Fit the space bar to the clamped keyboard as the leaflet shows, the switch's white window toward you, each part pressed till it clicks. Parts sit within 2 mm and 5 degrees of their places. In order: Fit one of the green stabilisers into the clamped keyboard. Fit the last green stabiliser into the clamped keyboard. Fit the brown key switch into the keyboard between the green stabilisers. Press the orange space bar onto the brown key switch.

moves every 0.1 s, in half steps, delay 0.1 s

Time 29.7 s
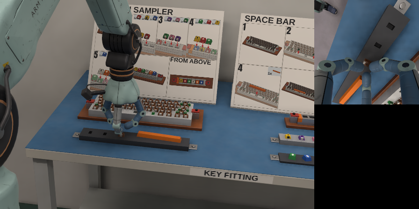C526 R485635494500600500515500599012t500486632i512507632m488507632e465509439

R500510500t500502499i497498499m503499499
R500506500t500499501i501501501m499501501
Rt500502499i497499499m503498499
Rt500500501i501501501m499500501
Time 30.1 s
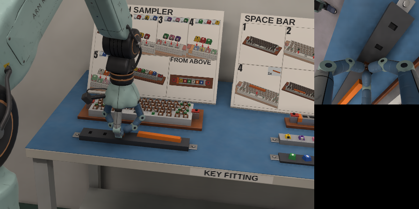C526 R485637494500600500515500599009t500487632i511506631m489506632e465511439

Rt500504501i497498501m503498501
Rt500504501i497498501m503498501
Rt500505500m504498500
Rt500505500i496497500m505498500
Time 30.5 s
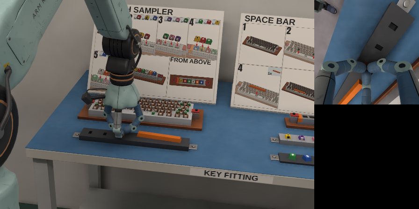C526 R485637494500600500515500599003t500491633i508505633m492504633e465511440

Rt500505500i496497500m504498500
Rt500501498i498499498m502499498
Rt500503496i496497495m505497495
hold
